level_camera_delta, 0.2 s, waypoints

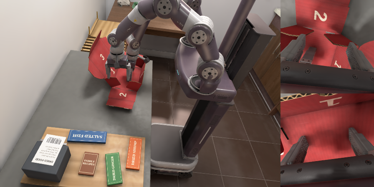R 24 741 894, 0 100 0, -12 0 -99, 93. L -39 662 773, 8 100 -2, -99 9 12, 94. Base. Camera 1636, 8 71 70, 99 -11 0

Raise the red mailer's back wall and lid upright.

R501513501504500499501 L508505498500500495499 B500500500
